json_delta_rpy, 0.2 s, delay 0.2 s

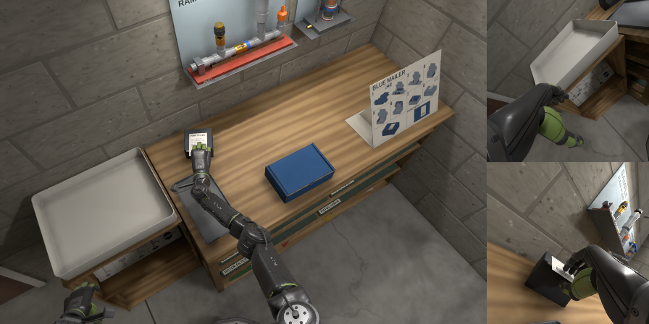R 783 -297 856, 65 -34 -68, 61 -29 74, 20, tips 15 31 124, 21 65 125, 4 67 125, -13 63 122, -27 65 109. L 415 235 914, -6 1 -100, -98 17 6, 83, tips 15 2 125, 21 -96 125, 4 -95 125, -12 -96 121, -28 -97 106. Base. Camera 72 -79 1990, 44 -27 -86, -52 -85 0

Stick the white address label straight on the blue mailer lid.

{"right": {"grip": 0.09, "thumb": {"thumb_x": -0.5, "thumb_y": 3.3, "thumb_z": -0.4}, "index": {"index_x": 0.0, "index_y": -3.4, "index_z": -0.4}, "middle": {"middle_x": 0.0, "middle_y": -1.3, "middle_z": 0.1}, "ring": {"ring_x": 0.0, "ring_y": -1.9, "ring_z": 0.0}, "little": {"little_x": -0.5, "little_y": -2.8, "little_z": 0.0}}}
